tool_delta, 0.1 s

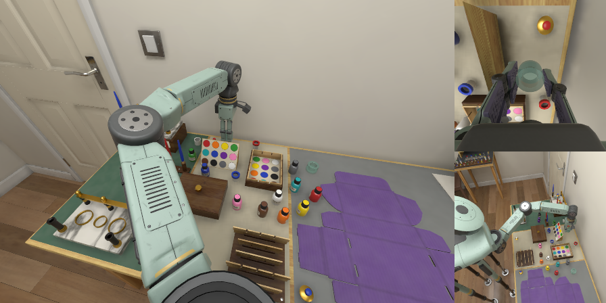R 3 459 606, 0 100 0, 23 0 97, 40. Base. Camera 547, 0 68 73, 100 0 0

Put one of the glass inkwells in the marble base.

R501484449500500497494 B500500500
